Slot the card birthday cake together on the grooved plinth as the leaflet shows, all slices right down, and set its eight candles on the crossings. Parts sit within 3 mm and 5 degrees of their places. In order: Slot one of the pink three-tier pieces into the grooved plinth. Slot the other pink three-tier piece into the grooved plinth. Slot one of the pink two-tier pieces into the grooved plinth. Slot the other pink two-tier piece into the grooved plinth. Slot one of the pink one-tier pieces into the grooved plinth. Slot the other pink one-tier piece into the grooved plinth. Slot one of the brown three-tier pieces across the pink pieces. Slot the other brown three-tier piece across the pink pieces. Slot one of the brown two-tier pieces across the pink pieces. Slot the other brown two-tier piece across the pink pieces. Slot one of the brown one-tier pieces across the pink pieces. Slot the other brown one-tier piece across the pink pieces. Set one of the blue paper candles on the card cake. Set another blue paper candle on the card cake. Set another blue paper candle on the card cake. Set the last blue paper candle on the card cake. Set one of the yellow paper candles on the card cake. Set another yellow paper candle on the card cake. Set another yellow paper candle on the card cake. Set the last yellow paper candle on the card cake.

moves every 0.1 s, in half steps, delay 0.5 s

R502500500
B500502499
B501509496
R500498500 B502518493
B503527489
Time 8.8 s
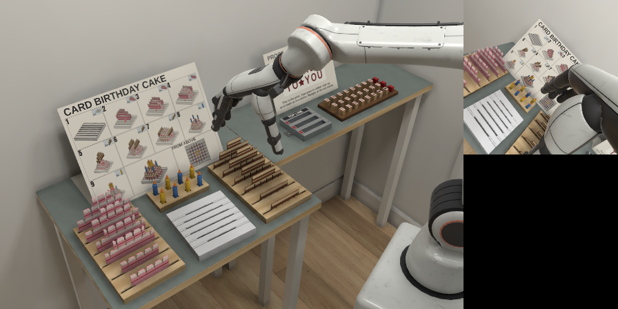C539 R512675480501600500418500557136t521485675i530648677m506649678r482650673l460647646e639605429

B504535486
B505543482
B506550480
B506556477
B507560475
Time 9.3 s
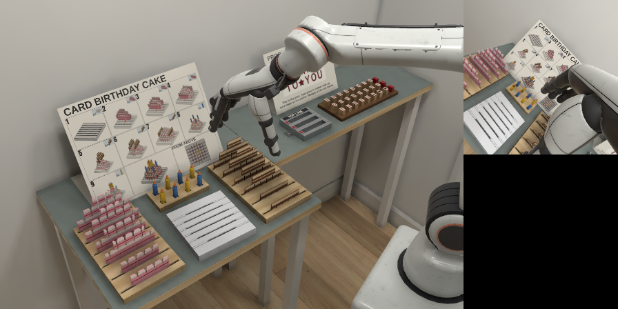C539 R509675477500600500419500559136t521485675i530648677m506649678r482650673l460647646e634605423

B508564474
B509568472
B508569471
B508569471
B509569472
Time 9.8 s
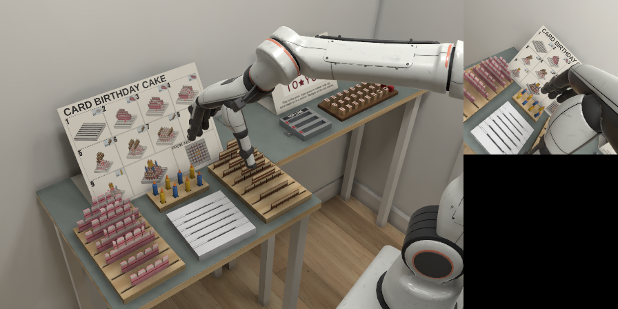C539 R495675467501600500424500565136t521484675i530648677m506649678r482650673l460647646e615605403

B509568473
B508564474
B507560475
B506555477
B505549480
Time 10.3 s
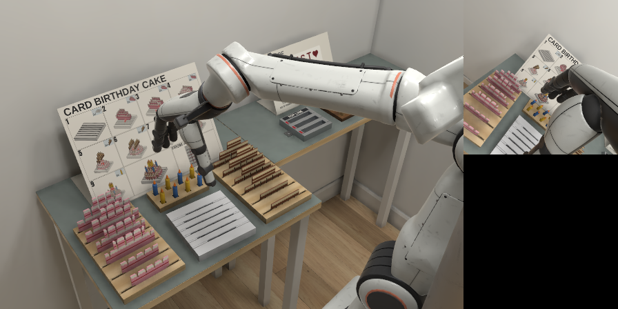C539 R474675454501600500432500573136t521484675i530648677m506649678r482650673l460647646e587605378

B505541483
B504533486
B503525489
B501516493
B501508497
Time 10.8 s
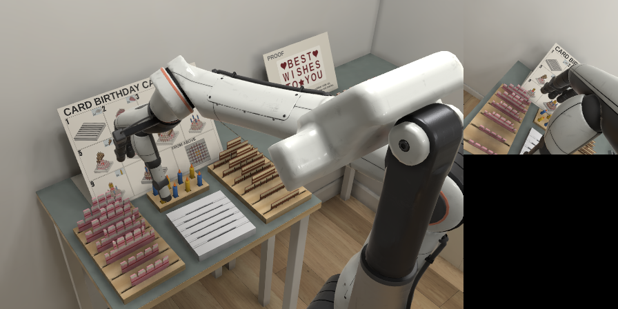C539 R455675445501600500438500579136t521484675i530648677m506649678r482650673l460647646e561605360

hold
hold
hold
hold
R502502500
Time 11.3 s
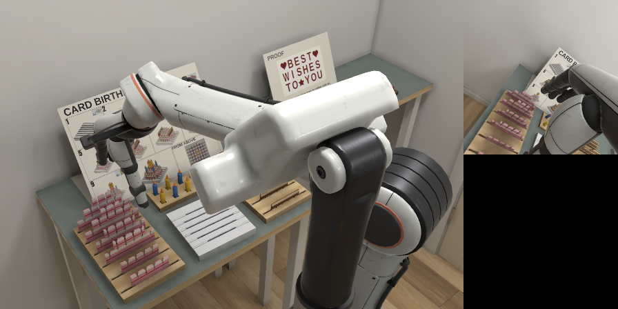C539 R448675443501600500441500581136t521484675i530648677m506649678r482650673l460647646e551605353

R502512500e500514500
R502530500e500532500
R502544500e500542500
R502550500e500542500
R502548500e500540500
R500542500e500540500
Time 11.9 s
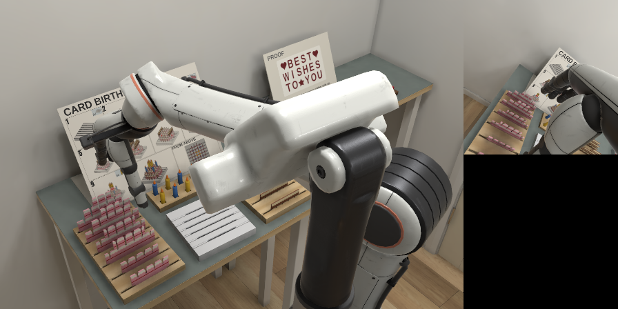C539 R448676443501600500441500581136t521484675i530648677m506649678r482650673l460647646e551606353

R500530502e500540500
R502514502e500532500
R502504500
hold
hold
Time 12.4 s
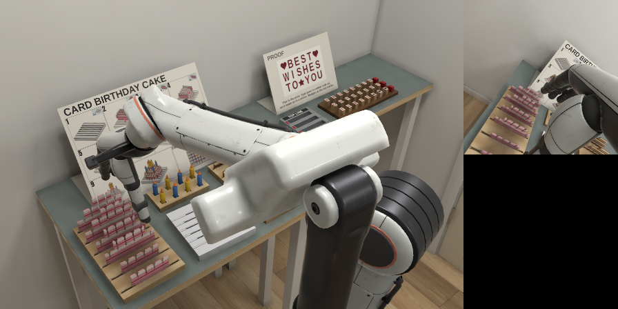C539 R448688443501600500441501581136t521484675i530648677m506649678r482650673l460647646e550617353

hold
hold
Ri499500500m500496500
Ri497500500m500472496r500482502l500495503
Ri494500500m501433475r500445491l503462510
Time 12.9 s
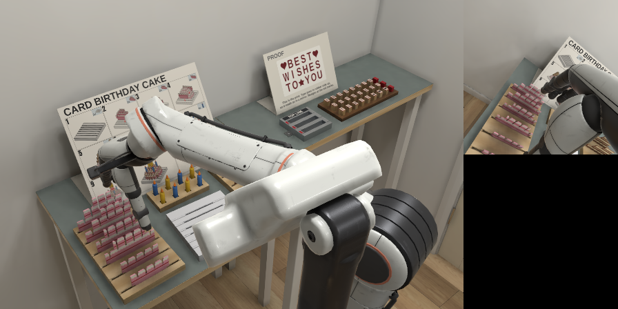C539 R448691443501600500441500581136t521484675i530648677m506649678r482650673l460647646e551621353

Ri493500499m502423441r502414454l509421491
Rm503448437r504430429l510417449
Rm502481457r502470438l505452434
Rm501497484r501495471l501491455
Rm500499495r501500494l500503482
Rm500500498r501500497
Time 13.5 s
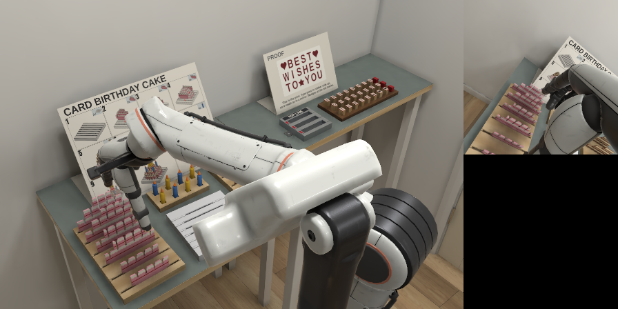C539 R448691443501600500441500581108t521484675i524647677m507580650r483589660l464602655e551621353

R500496502500504500500r500501495
R498490506500508500500t500501500i500501500r500500495l501499498
R493490512500514500500t500506501i500495500
R489494519500520500500t500511501i500490500
R485498523500526500500t500515501i500488500
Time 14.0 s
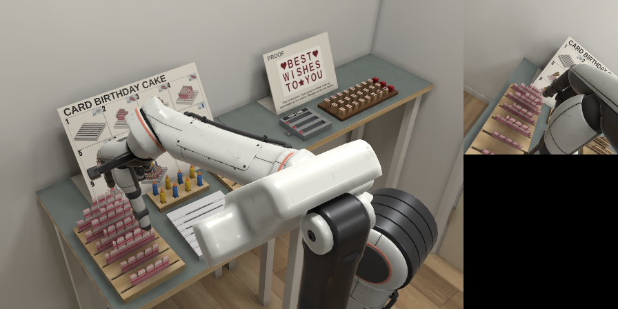C539 R448691443501600500441500581097t521484675i522643678m509562606r486557599l469556587e551621353

R483500525500530500500t500513501i500489500
R483502525500532500500t499513500i499488500
R483504525502532500500t499512500i499489500
R483506527502532500500t500510500i500489500
R483508527500532500500t500510500i500489500
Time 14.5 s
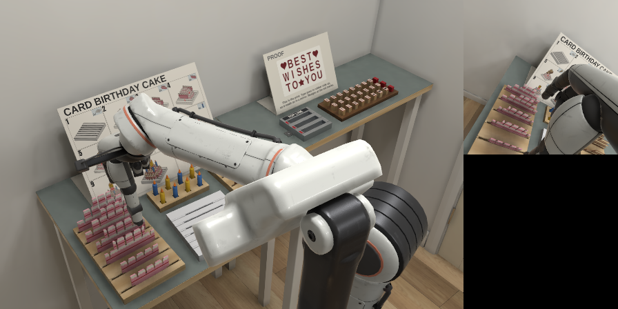C539 R445690447501600500455500589080t522496677i522633678m509562606r486557594l470555585e547621357

R483508525500530500500t500510500i500490500
R483508525500530500500t500509500i500495500
R483508525500530498500t501500500i500497500
R483508527502532498500t501507499i501489499m500500497r500501497l500501498
R483510525502532500500t500501500i500498500m500500499r500501500l500500499
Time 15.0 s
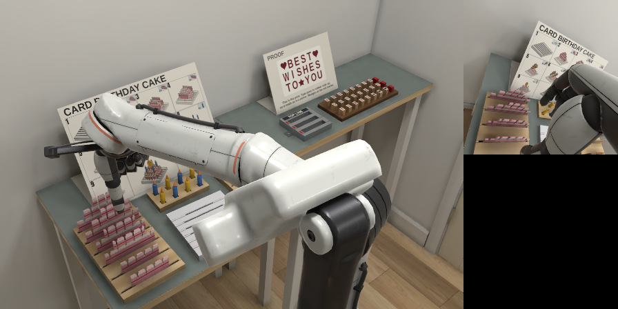C539 R440691454500600500484500599053t521514677i521615678m509562606r486557594l470555585e537620365

R485510525500530500500m500500501
R485510527500530500500t499501500m500500502r500500501l500500501
R485510525500532500500t500502500i500502500
R483512525500532500500
R483512525500532500500
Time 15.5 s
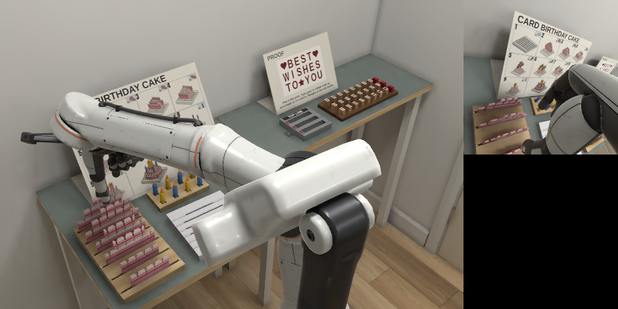C539 R435693461500600500514500599038t522524676i522603678m509562604r486557593l470556584e523621373

R483512527500530500500
R485512525500530498500
R485514525500532500500
R483516525500530500500
R485516525500530500500
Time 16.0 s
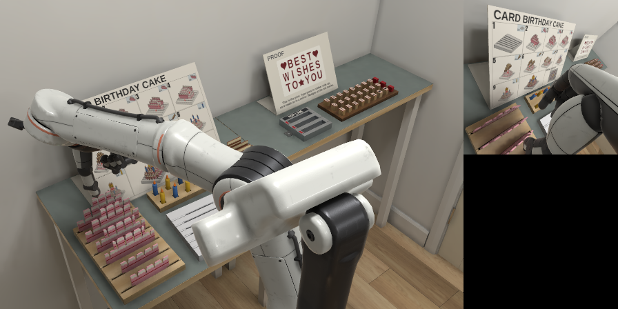C539 R430697468500600500543500590039t521524677i522608678m509562606r486557594l470556585e509626381

R487516523500528500500
R489514521500524500500
R491514516500518500500
R494514510500512500500
R498512506500508500500
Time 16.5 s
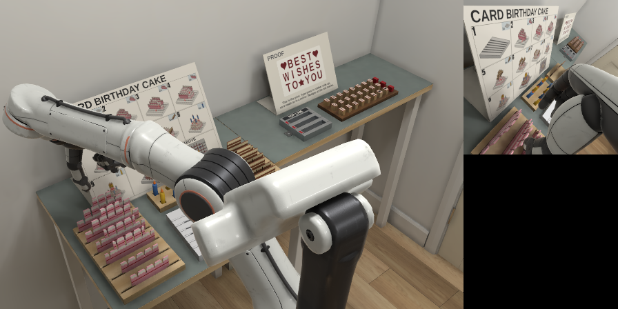C539 R425701475500600500567500574039t521525677i522608678m509562606r486557594l470556585e495636391

R500508504500504500500
hold
hold
hold
hold
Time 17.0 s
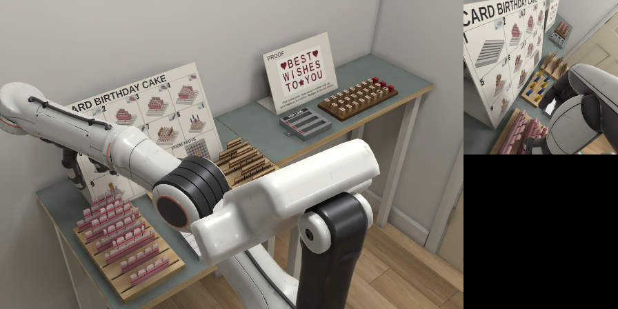C539 R423705479500600500578500562039t521525677i522608678m509562606r486557594l470556585e487644397

hold
R504496500
hold
R504496498
R504498498
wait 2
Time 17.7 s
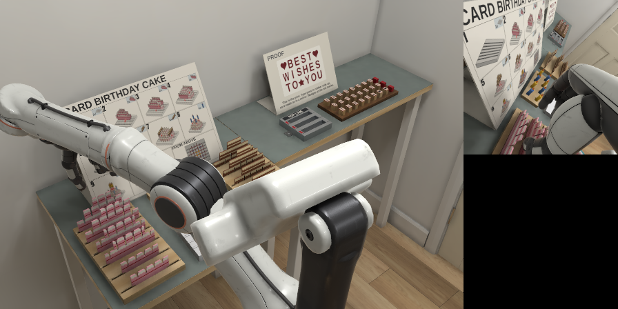C539 R423705479500600500579500562039t521525677i522608678m509562606r486557594l470556585e486644397

R502504500
R500514498
R500524498498500500500
R500528498
R500526498
R502518498
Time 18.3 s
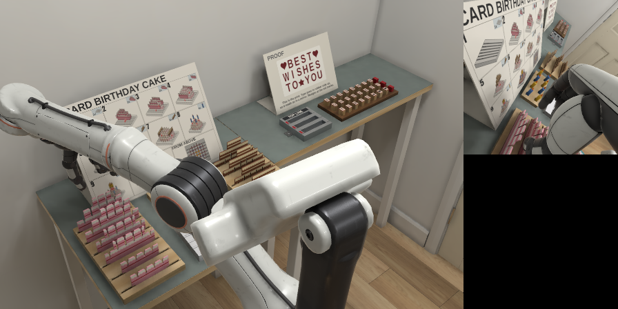C539 R423705479500600500579500562039t521525677i522608678m509562606r486557594l470556585e486644397

R502508500500500500500
R502500500
hold
hold
R502508500
